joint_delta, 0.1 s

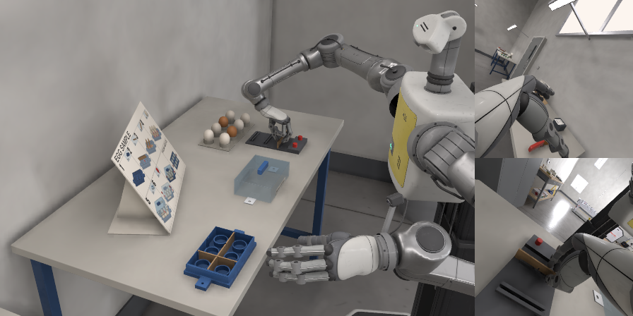R joints 62 79 -83 88 119 -99 -145, 457 -527 38, -8 3 -100, -95 30 9, 13, tips 16 36 134, 25 65 135, 7 66 135, -11 43 71. L joints -48 60 45 135 14 -25 130, 430 577 373, 89 -37 -26, -44 -86 -27, 104, tips 9 10 133, 25 -112 135, 7 -113 135, -11 -113 131. Torso joints 741. Base. Camera 460 1280 936, 8 -87 -48, -100 -10 1

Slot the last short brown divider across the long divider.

R500500500500499501500499t500501500i500499500m500499500r500501499 Lm500500500 B500500500
